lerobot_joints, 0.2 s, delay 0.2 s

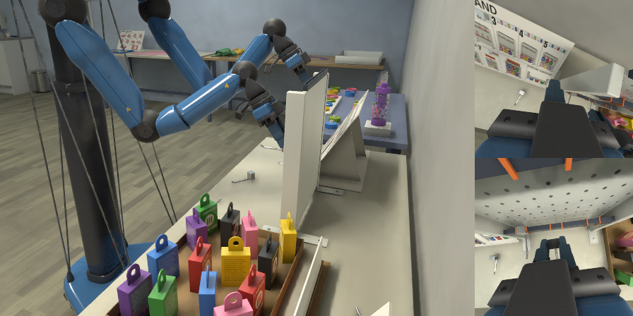R joints -26 23 100 -15 -93 21, 621 -17 951, 56 -1 -83, -1 -100 1, 23. L joints -3 31 110 -1 -104 12, 662 187 1067, 60 -2 -80, 12 -98 12, 0. Torso joints 647. Base. Camera 818 -992 1301, -31 87 -38, 94 33 0
{"right_j1.pos": -25.8, "right_j2.pos": 23.3, "right_j3.pos": 100.1, "right_j4.pos": -14.6, "right_j5.pos": -92.6, "right_j6.pos": 21.3, "right_grip.pos": 25, "left_j1.pos": -3.1, "left_j2.pos": 31.4, "left_j3.pos": 109.8, "left_j4.pos": -0.6, "left_j5.pos": -104.2, "left_j6.pos": 12.3, "left_grip.pos": 0, "t1.pos": 647.2, "forward.pos": 0.0, "left.pos": 0.0, "turn_left.pos": 0.0}

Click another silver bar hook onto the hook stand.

{"right_j1.pos": -24.3, "right_j2.pos": 25.5, "right_j3.pos": 94.8, "right_j4.pos": -15.4, "right_j5.pos": -88.7, "right_j6.pos": 23.5, "right_grip.pos": 11, "left_j1.pos": -3.1, "left_j2.pos": 31.4, "left_j3.pos": 109.9, "left_j4.pos": -0.6, "left_j5.pos": -104.2, "left_j6.pos": 12.3, "left_grip.pos": 0, "t1.pos": 647.2, "forward.pos": 0.0, "left.pos": 0.0, "turn_left.pos": 0.0}
